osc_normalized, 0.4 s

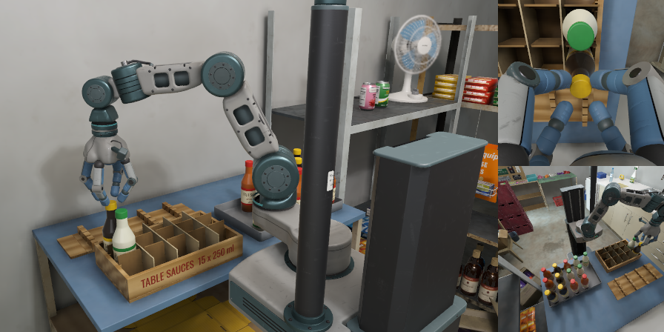R 494 309 207, 1 2 -100, 69 72 2, 37, tips 0 -28 157, 28 0 157, 0 28 157, -28 0 157. Base. Camera -469 641 613, 73 -60 -32, -63 -78 1

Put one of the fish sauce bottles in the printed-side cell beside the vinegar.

[0.045, -0.351, 0.196, 0.000, 0.000, 0.000, 0.51, 0.000, 0.000, 0.000, 0.000, 0.000, 0.000, 0.000, 0.006, 0.003, -0.006, 0.000, 0.003, 0.000, 0.000, 0.000]
